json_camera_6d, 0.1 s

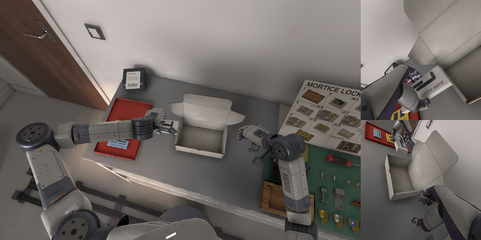R 273 99 830, 4 44 90, -55 -74 38, 47, tips 15 16 124, 21 78 125, 4 77 125, -13 78 122, -27 80 109. L -87 23 909, 4 43 90, -21 89 -42, 53, tips 15 -13 124, 21 -81 125, 4 -82 125, -13 -82 122, -27 -79 109. Base. Camera 946, -4 -44 -90
{"right": {"position": [0.273, 0.099, 0.830], "rotation": [-0.836, 0.505, -0.212, -0.547, -0.744, 0.385], "gripper": 0.047, "thumb": [0.015, 0.016, 0.124], "index": [0.021, 0.078, 0.125], "middle": [0.004, 0.077, 0.125], "ring": [-0.013, 0.078, 0.122], "little": [-0.027, 0.080, 0.109]}, "left": {"position": [-0.087, 0.023, 0.909], "rotation": [0.978, 0.169, -0.123, -0.206, 0.885, -0.417], "gripper": 0.053, "thumb": [0.015, -0.013, 0.124], "index": [0.021, -0.081, 0.125], "middle": [0.004, -0.082, 0.125], "ring": [-0.013, -0.082, 0.122], "little": [-0.027, -0.079, 0.109]}, "base": [0.000, 0.000, 0.000]}

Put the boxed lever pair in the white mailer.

{"right": {"position": [0.274, 0.099, 0.829], "rotation": [-0.836, 0.505, -0.213, -0.547, -0.744, 0.383], "gripper": 0.047, "thumb": [0.015, 0.015, 0.124], "index": [0.021, 0.078, 0.125], "middle": [0.004, 0.077, 0.125], "ring": [-0.013, 0.079, 0.122], "little": [-0.027, 0.080, 0.109]}, "left": {"position": [-0.028, 0.032, 0.900], "rotation": [0.977, 0.172, -0.124, -0.209, 0.884, -0.418], "gripper": 0.038, "thumb": [0.015, -0.026, 0.122], "index": [0.021, -0.074, 0.124], "middle": [0.004, -0.078, 0.124], "ring": [-0.012, -0.080, 0.122], "little": [-0.027, -0.078, 0.109]}, "base": [0.000, 0.000, 0.000]}
